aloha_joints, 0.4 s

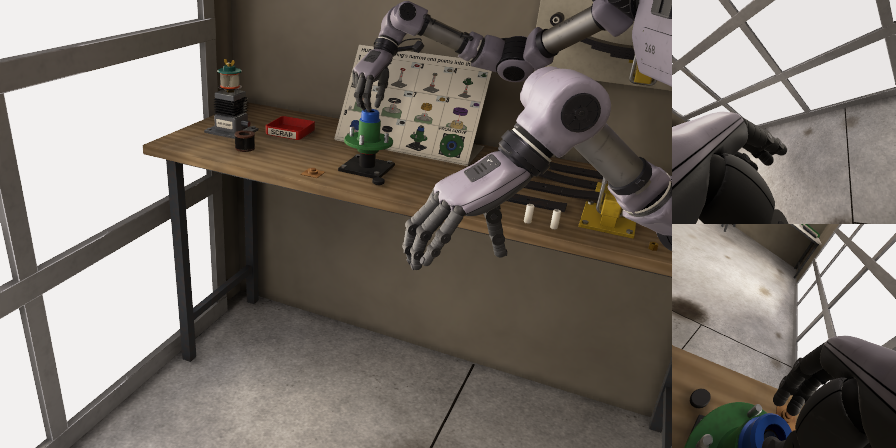R joints 28 45 80 70 -86 -45, 543 -498 183, 0 1 -100, 74 68 1, 29, tips 15 27 123, 23 71 124, 5 71 124, -11 40 63, -27 38 57. L joints 33 28 98 28 -93 4, 593 424 255, 0 0 -100, -100 0 0, 96, tips 15 12 123, 26 -105 124, 5 -106 125, -16 -106 122, -40 -102 103. Torso joints 508. Base. Camera 845 1126 644, -12 -89 -44, -99 11 4
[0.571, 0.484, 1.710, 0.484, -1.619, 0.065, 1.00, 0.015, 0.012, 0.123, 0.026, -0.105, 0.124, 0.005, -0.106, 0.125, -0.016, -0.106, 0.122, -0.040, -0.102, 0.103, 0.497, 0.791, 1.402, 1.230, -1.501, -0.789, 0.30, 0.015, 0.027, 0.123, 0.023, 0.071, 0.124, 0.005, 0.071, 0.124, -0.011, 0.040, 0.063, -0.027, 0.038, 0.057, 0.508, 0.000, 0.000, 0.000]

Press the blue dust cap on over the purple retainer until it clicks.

[0.571, 0.483, 1.710, 0.482, -1.619, 0.065, 1.00, 0.015, 0.012, 0.123, 0.026, -0.105, 0.124, 0.005, -0.106, 0.125, -0.016, -0.106, 0.122, -0.040, -0.102, 0.103, 0.377, 0.708, 1.630, 1.136, -1.475, -0.627, 0.36, 0.015, 0.022, 0.124, 0.022, 0.072, 0.125, 0.005, 0.072, 0.125, -0.011, 0.041, 0.066, -0.027, 0.038, 0.060, 0.508, 0.000, 0.000, 0.001]
